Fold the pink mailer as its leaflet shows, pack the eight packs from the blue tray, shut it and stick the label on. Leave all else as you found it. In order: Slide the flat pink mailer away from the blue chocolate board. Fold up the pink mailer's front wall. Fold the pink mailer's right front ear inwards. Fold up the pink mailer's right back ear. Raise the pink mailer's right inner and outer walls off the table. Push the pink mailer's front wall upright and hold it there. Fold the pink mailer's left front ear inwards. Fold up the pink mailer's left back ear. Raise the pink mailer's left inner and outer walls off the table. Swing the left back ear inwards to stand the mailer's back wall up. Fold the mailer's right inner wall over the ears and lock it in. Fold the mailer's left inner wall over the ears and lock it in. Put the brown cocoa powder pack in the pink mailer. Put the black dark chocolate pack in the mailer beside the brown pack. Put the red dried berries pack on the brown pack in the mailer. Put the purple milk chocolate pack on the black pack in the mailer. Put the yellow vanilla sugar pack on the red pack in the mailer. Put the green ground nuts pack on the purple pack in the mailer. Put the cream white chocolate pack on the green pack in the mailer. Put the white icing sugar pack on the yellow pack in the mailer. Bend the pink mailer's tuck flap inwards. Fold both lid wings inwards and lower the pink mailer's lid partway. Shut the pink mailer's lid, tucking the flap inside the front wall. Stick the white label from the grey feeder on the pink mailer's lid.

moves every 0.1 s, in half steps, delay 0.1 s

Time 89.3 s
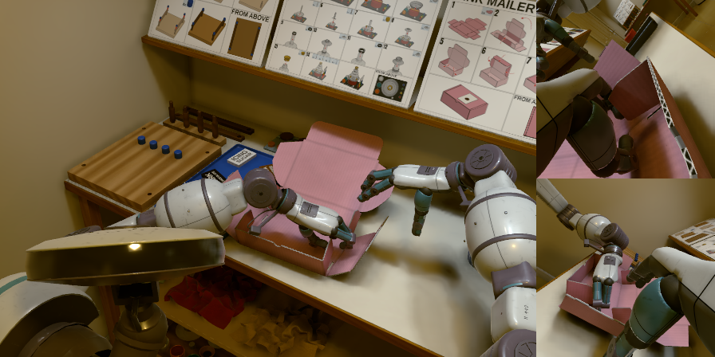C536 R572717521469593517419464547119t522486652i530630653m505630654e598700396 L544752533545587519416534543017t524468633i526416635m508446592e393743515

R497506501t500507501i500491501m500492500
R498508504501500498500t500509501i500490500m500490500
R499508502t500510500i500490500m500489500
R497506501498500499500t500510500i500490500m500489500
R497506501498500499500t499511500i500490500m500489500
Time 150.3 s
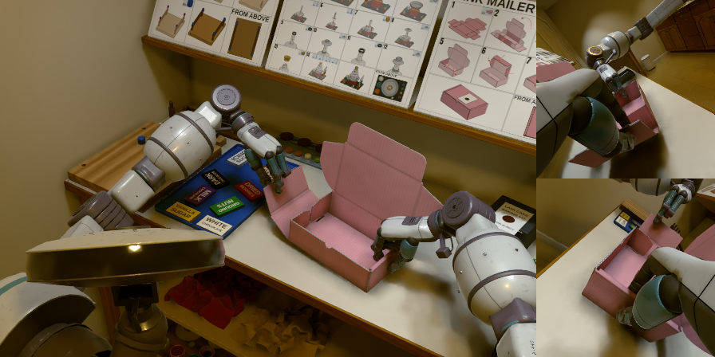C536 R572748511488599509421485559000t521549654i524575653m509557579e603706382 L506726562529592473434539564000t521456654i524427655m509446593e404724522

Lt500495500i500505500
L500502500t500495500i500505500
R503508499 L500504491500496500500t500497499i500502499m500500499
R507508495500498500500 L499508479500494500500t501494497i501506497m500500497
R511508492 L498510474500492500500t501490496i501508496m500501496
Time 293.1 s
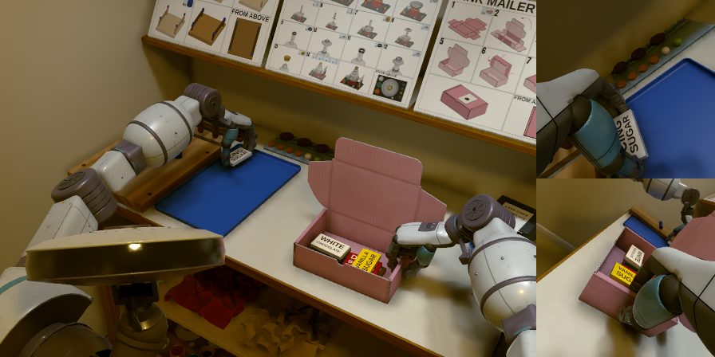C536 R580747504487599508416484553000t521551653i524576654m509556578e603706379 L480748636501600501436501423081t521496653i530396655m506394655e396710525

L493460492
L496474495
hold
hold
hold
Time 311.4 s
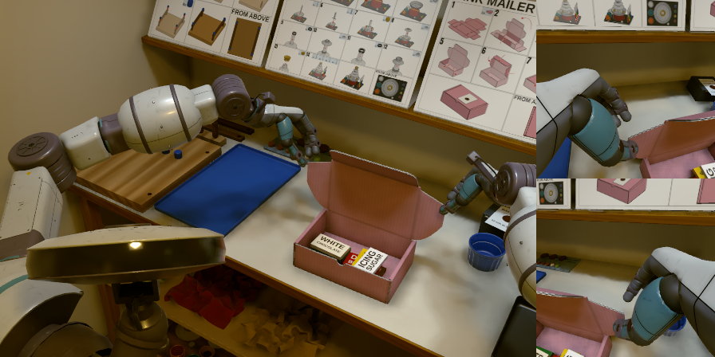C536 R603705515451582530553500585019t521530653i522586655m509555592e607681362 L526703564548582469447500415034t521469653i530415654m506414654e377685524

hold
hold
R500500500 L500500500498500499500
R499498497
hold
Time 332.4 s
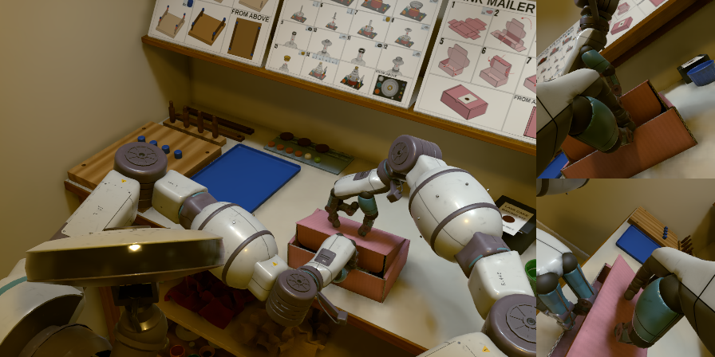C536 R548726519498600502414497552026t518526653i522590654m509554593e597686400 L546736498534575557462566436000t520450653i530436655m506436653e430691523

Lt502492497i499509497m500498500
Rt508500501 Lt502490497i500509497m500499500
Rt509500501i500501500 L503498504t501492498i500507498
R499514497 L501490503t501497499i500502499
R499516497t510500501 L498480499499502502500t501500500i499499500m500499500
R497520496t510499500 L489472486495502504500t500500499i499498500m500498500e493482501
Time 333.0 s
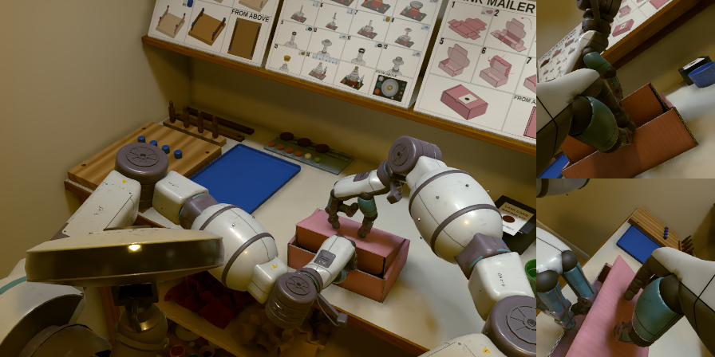C536 R548726519498600502414497551025t518527653i522590655m509554593e597686400 L546736498534574558462567436000t520451653i530438655m506438653e431691523

R497522496t510499500 L479472471489500508500i500494502m500495502e495478502
R498530495 L470472467486502509500t500500499i500496501m500495502e487480503
R496536494t503499500 L464472475486504509500t501504500i500491500m500493501e473482504
R496532495t500499500 L449468499486508509500t501508500i500490499m500490501e433474513
R497526496t499499500 L433466522486512511500t501511501m500488501e390472518
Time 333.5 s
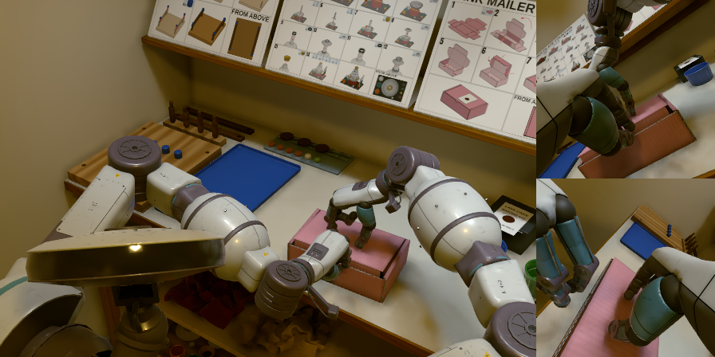C536 R547732518498600501414497552026t527526653i522590655m509555593e597689398 L540729492531581550457559432000t520453653i529435655m506433653e427686524

R497524496t498499500 L424466535486514511500t501510500i500489500m500489501e367472515
R498518499t497499500 L422464539486514509500t501505500e359474507
Rt497500500 L423466537486514509500e357480498
Rt497500500 L430468536486514509500e366480490
L456480525490508506500e415486490
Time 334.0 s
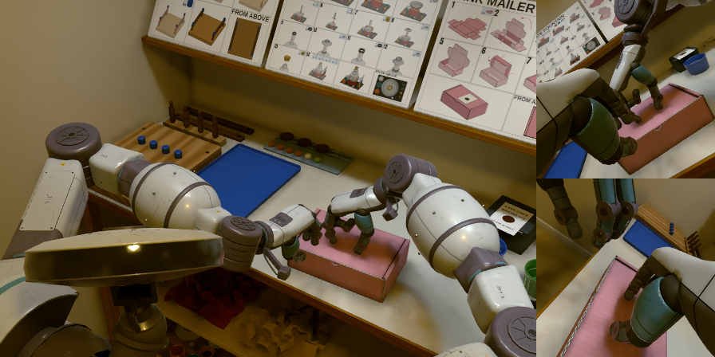C536 R547736517498600501414498552027t525525653i522590655m509555593e598690398 L522721498529588538445548431024t521465653i530421654m506419654e393680526

Rt497500501 Le471496496
R504514502t496501501
hold
Rt496500500
Rt495500500
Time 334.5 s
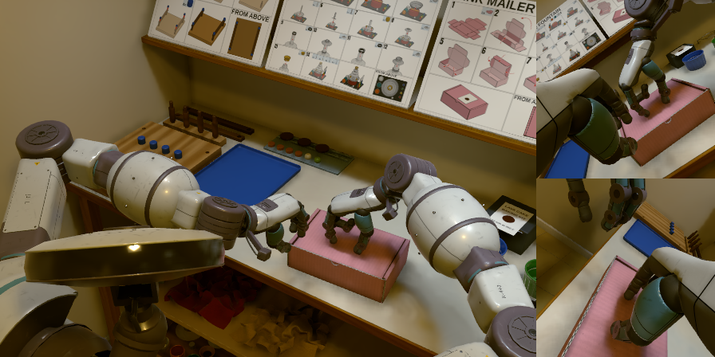C536 R547736517498600501415498552025t524527654i522590655m509555593e598690398 L514718501528591532440542432025t522465653i530420655m506419654e383678525

L502502505
Rt494500500 L502504505
Rt494500499 L502504505
Rt494500499
Rt494500499
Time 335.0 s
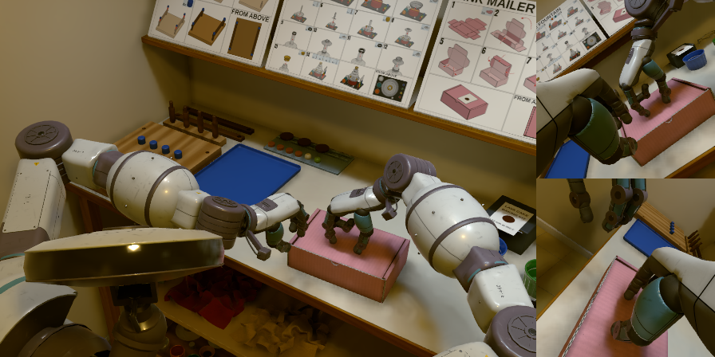C536 R547736517498600501415498552026t523526653i522590655m509555593e598690398 L514718502528591532440542432025t522465653i530420655m506419654e383678525

hold
R503500504503500504500t497503500i500495500
R505472503t499504500i501494500
R515450501506508505500t501504501i501494500e508482480
R530444495511518510500t502504500i501495500e517482457
R540450491512526515500t501504500
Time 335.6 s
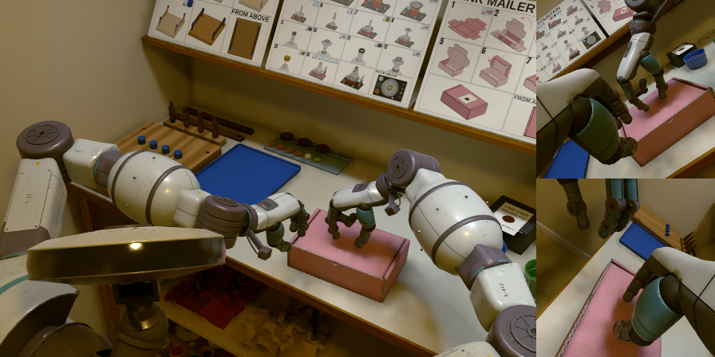C536 R548731518496600503416495554020t521529653i523585655m509555593e598688396 L514718503528591532440542432025t522465653i530420655m506419654e382678525

R548458491514530516500t501501500
R553464493515532514500t501509498i501490497m500500498 L507502513498508504500
R557470493516532513500t500501500i500499500m499500500 L515504537498524508500
R562476494517532511500t500501500i499500500m500500501e518504430 L518504552495534509500
R567486492518532509500t500504499i500497499m500500499e516504430 L520504557495536509500
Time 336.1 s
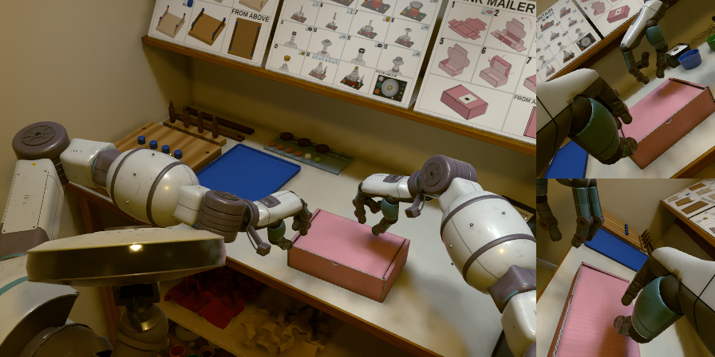C536 R561719516486597518436478573009t522536652i524576654m509555592e604689380 L516718505527592529434540436025t522465653i530420655m506419654e379679524

R577494490517532506500t499500500i500502500m500500501e514508429 L521504556495536509500
R582502490518532505500e511510434 L523504557493536510500
R585502492519534503500i499505501m500500501e509506435 L524504558493536510500
R583502491520534501500 L522502558494538508500
R583506491518532500500 L522504558495538509500
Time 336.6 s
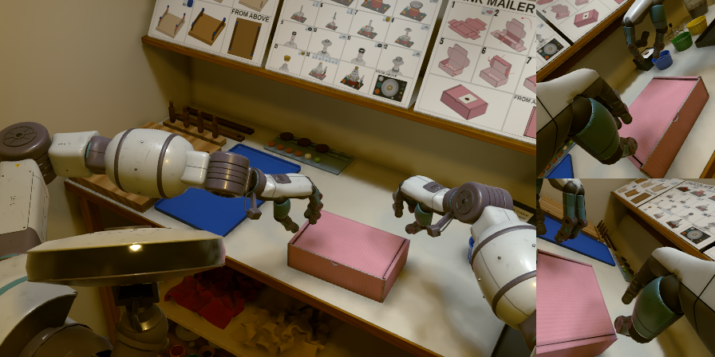C536 R582717515489592537462462584011t521535653i523580654m508555593e608690362 L522720520525596516413529460025t522465653i529420655m506419654e371677522

R582506493517532502500 L524502558495536509500
R584506494519534503500e501496454 L525504556495534511500e534494508
R585506492520534501500e501492471 L524506558495534511500e541504508
R582504493518534500500 L523504557495536509500e553516511
R580506494517534502500 L524504555495534509500e557524511
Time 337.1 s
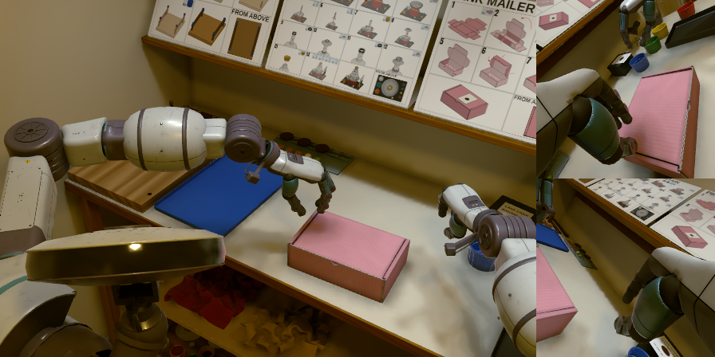C536 R605718513501585553489448584012t521535653i523581655m509555593e608691349 L528721534518598505402519491025t522465653i529420655m506419654e379676524

R579506495518532500500 L519504541496528507500e554522510
R581506496518532500500 L511502522498514504500
R580504494518534500500
R580502494518534500500 L498498499500500500500
R579506500518532500500
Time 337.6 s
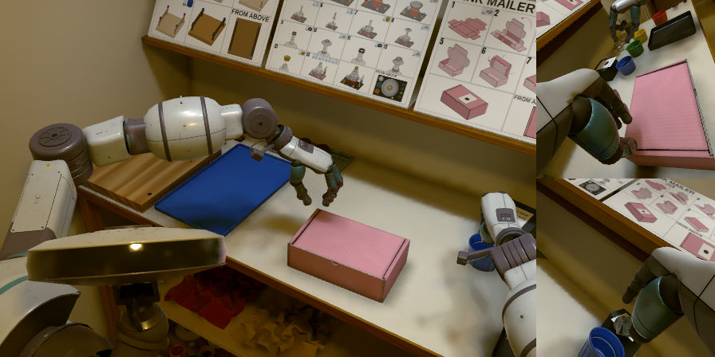C536 R627719512517576563515435575012t521535653i523581655m509555593e608700344 L531722543514599499401514510025t522465653i529420655m506419654e388680526

R572518512513526500500
R564530528509518500500
R551538542504510500500
R537538542
R519522525
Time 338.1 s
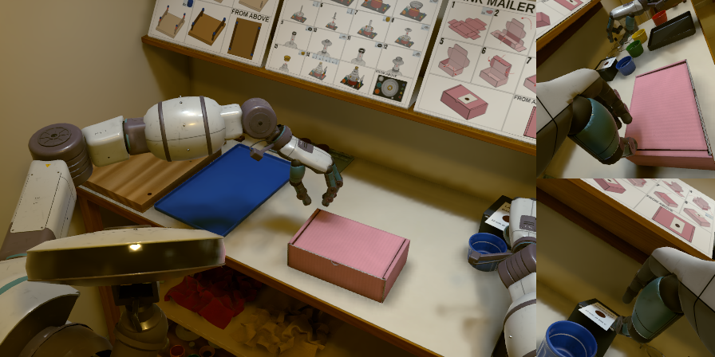C536 R645724517528570566529429564012t521535653i523581655m509555593e606715351 L531722543514599499401514510025t522465653i529420655m506419654e388680526

R504506509501502498500e499504511
L499498497
hold
hold
hold
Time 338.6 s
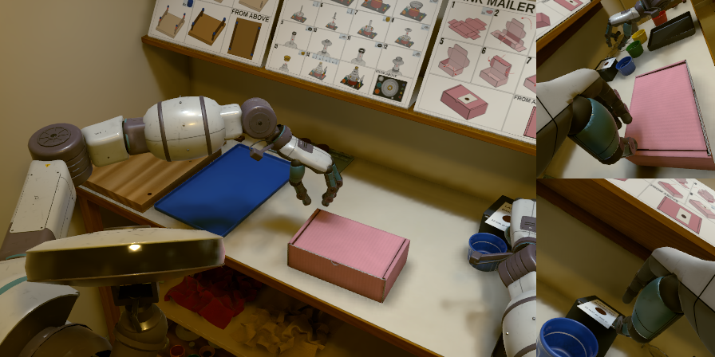C536 R648727520529570566529428563012t521535653i523581655m509555593e606716354 L531721543514599499401514510025t522465653i529420655m506419654e388680526

hold
L501500498
hold
L501500498
hold
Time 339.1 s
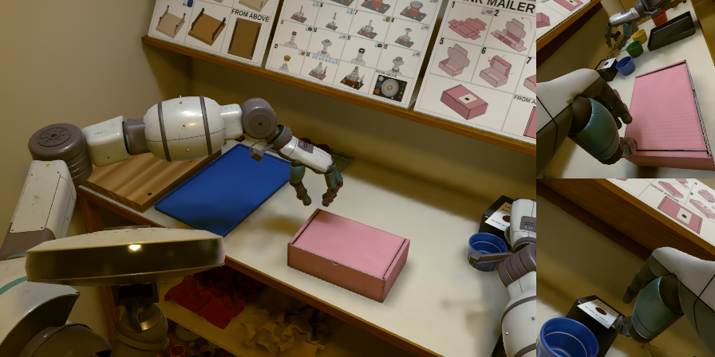C536 R648727520529570566529428563012t521535653i523581655m509555593e606716355 L531721543514599499401514510025t522465653i529420655m506419654e388680526

hold
R517518506500494500500
R531534514500488500500
R534540517500486500500 L500500500
R526538515501490498500
R515534510501494498500
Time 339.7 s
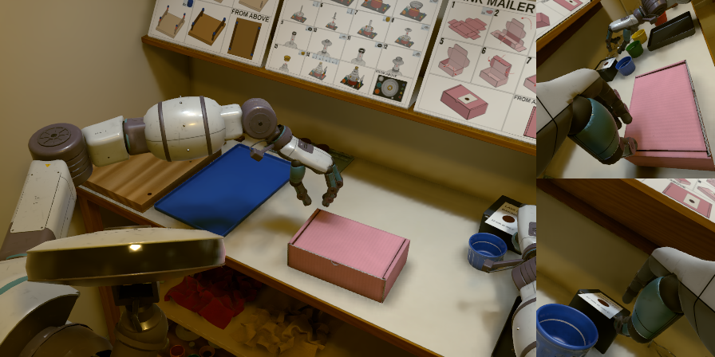C536 R653733523524570568524428565012t521535653i523581655m509555593e606713358 L531721542514599499401514510025t522465653i529420655m506419654e388680526

R505530507
R500520513
R494514520
R491506522
R490502524
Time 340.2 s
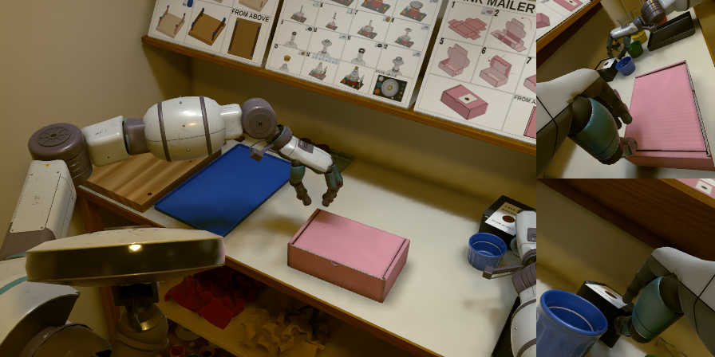C536 R654739527523569568522428566012t521535653i523581655m509555593e605715362 L531721542514599499401514510025t522465653i529420655m506419654e388680526

R488498523
R487498520
R489498517
R490496515
R493496510
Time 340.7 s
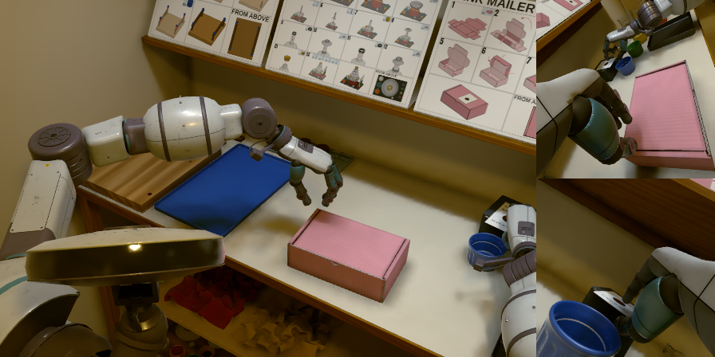C536 R651739532523569568522428566012t521535653i523581655m509555593e604717367 L531721542514599499401514510025t522465653i529420655m506419654e388680526

hold
hold
hold
Rt500503500i500498500
Rt501504500i501496500
hold
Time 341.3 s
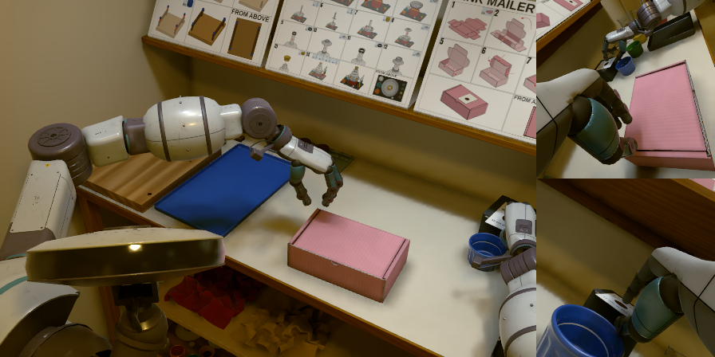C536 R650739533523569568522428566012t521536653i523581655m509555593e604717368 L531721542514599499401514510025t522465653i529420655m506419654e388680526

Rt500503500i500496500
Rt500503500i500496500
Ri500496500
Rt500503500i500496500
Rt500503500i500496500
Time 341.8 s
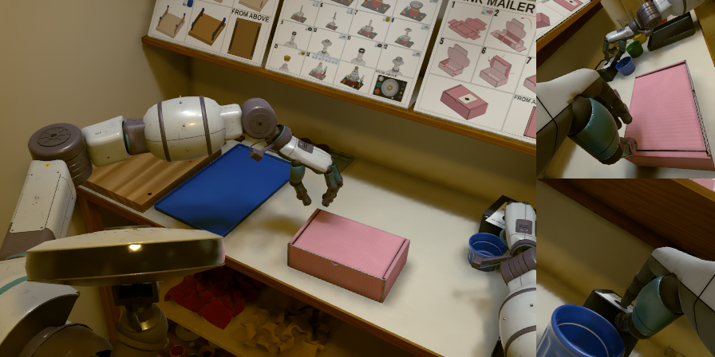C536 R650739533524569568522428566003t521541653i524574655m509555593e604717368 L531721542514599499401514510025t522465653i529420655m506419654e388680526

Rt500503500i501496500
Rt500503500i501496500
Rt500503500i501496500
Rt500503500i500496500
Rt500499500i500499500
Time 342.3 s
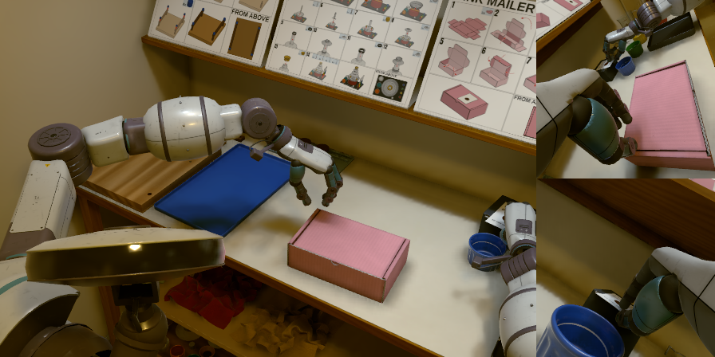C536 R650739533524569568522428565000t522545653i525569655m509555593e604717368 L531721542514599499401514510025t522465653i529420655m506419654e388680526

Rt500502499i500497498m500500499
Rt501506498i501493497m500500496
Rt501509498i501491497
R500492500m500500496
R501476503t501506498m500500496
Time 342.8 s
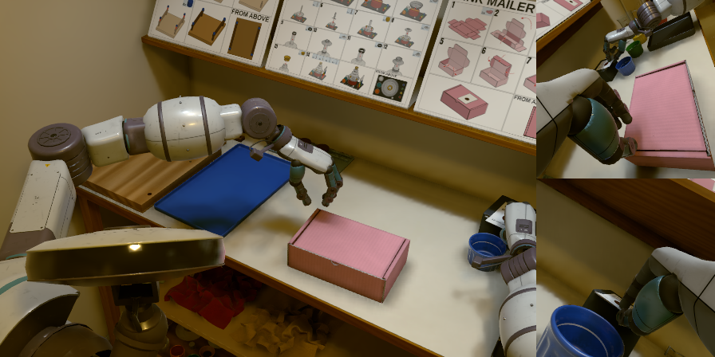C536 R650738533524569568522428565000t522548652i525567655m509555589e604717368 L531721542514599499401514510025t522465653i529420655m506419654e388680526

R502460505t501506498i502491497m500500496
R502448505t501506498i501493498m500500496
R499434502500500500500m500500496
R494434495t501508498m500500496
R492440480t501507498i501494498m500500496
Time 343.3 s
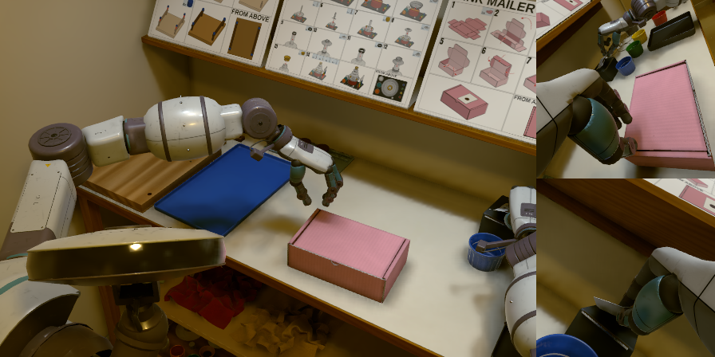C536 R650726534524569568522428566000t521547653i525563654m509555583e605709369 L531721542514599499401514510025t522465653i529420655m506419654e388680526

R489444465m500501497
R491456466t501506498i501495498e508464462
R494476481t501505499m500501499
Ri501497499
Rt501502500i500499500m500500501
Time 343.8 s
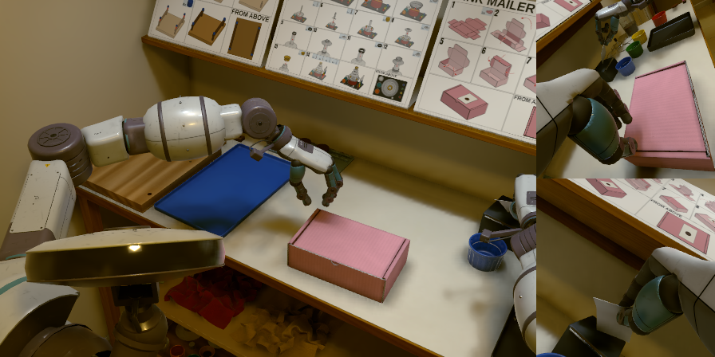C536 R648715528524569568522428566000t521546653i526562653m509556579e607700362 L531721542514599499401514510025t522465653i529420655m506419654e388680526

Rm500499503
hold
Rm500499503
hold
R500500500t501504499i500497499
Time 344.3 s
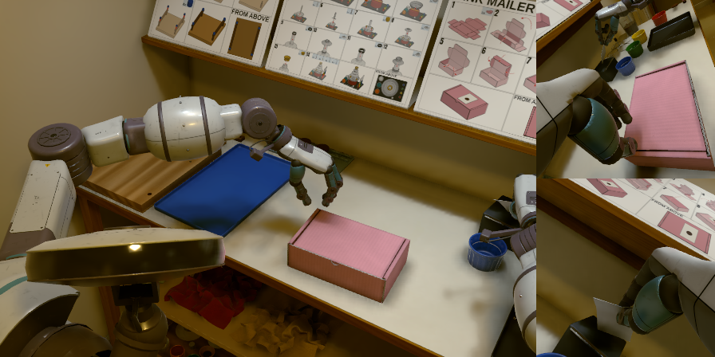C536 R648715528524569568522428566000t521546653i525563654m509555583e607700362 L531721542514599499401514510025t522465653i529420655m506419654e388680526

hold
hold
R477484461494510504500
R453468424488522505500
R440458411485526508500i501496499
R433462416479522510500t501505499m500500499e502468443
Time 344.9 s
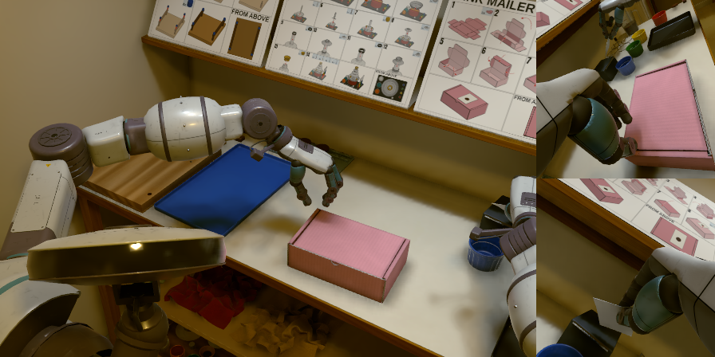C536 R642712518528574562531432567000t521546653i525563654m509555583e608701354 L531721542514599498401514510025t522465653i529420655m506419654e388680526

R429464423476518512500t501506498i501494498m500501498e501456454
R426470433476516512500t502507498m500501497e501458467
R418480458481506511500t502508497i501493497m500501497
R408490486487494507500i501493497
R400500511491486504500
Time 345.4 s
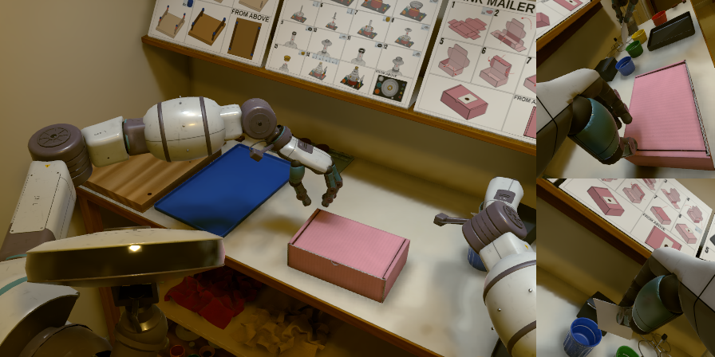C536 R622704501527585545544447572000t521546653i526562654m509556580e608693343 L531721542514599499401514510025t522465653i529420655m506419654e388681526

R394506527495480502500m500500499e501498530
R393510533500478500500t501507498i501495498e500500531
R394512531505478498500t501508498i501494497e500506527
R396520528513478497500i501493497e500520518
R397524526518476496500t501507499i501494498e498534517
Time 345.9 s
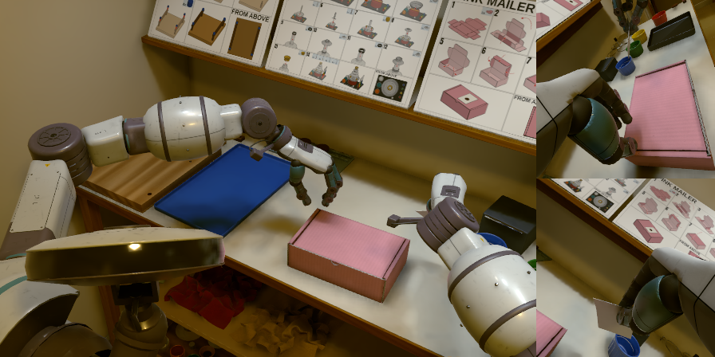C536 R593706508519585550530447579000t521546653i526562653m509556579e608694349 L531721542514599499401514510025t522465653i529420655m506419654e388680526

R399526527525476495500t501508498i501492497e496548516
R399532527530476495500t502507498e494562515
R399536527532476494500e491576518
R404538520530478495500
R425546502522484496500
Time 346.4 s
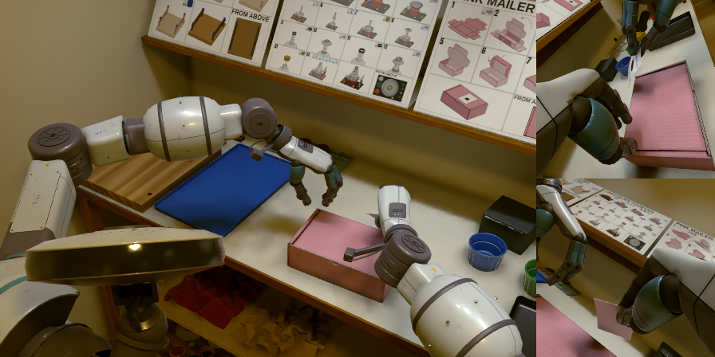C536 R566714515511569571511428568000t521546653i526562653m509556579e607707354 L531721542514599499401514510025t522465653i529420655m506419654e388680526

R448552482513490497500
R472554476
R485552481t501506498i501494498e492536480
R489552486502500501500e493530483
R493548487t501503500i500498500m500500501
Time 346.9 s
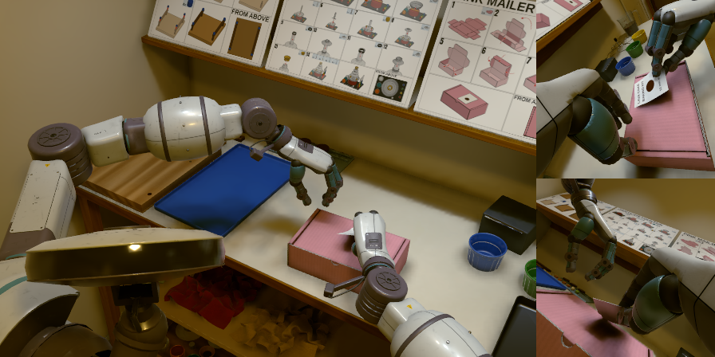C536 R555727512508563577506423563000t521546653i526562654m509556579e604723352 L531721542514599499401514510025t522465653i529420655m506419654e388680526

R497532492m500499503
Rm500499504
R500500500t501504499
hold
hold
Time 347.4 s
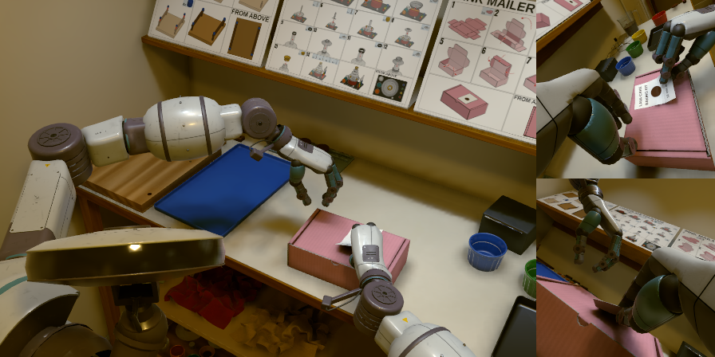C536 R554732510508563577506422563000t521546654i525563654m509555582e603727350 L531721542514599499401514510025t522465653i529420655m506419654e388680526

hold
hold
R501500503
hold
hold
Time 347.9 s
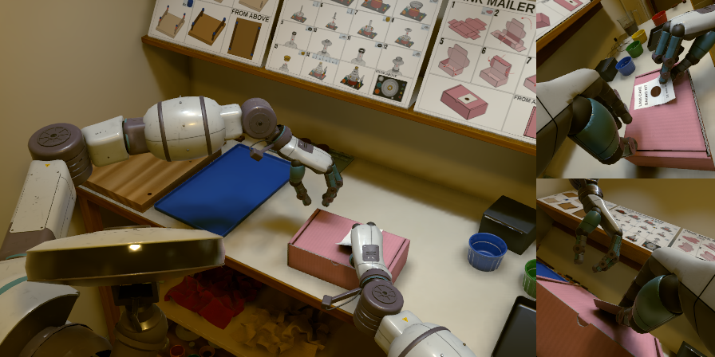C536 R554732511508563577506422563000t521546654i525563654m509555583e603727350 L531721542514599499401514510025t522465653i529420655m506419654e388680526

hold
hold
R496500495 L539506477501514503500
R491500491 L578514457503528508500e597504505
L600520446503534511500e623498500
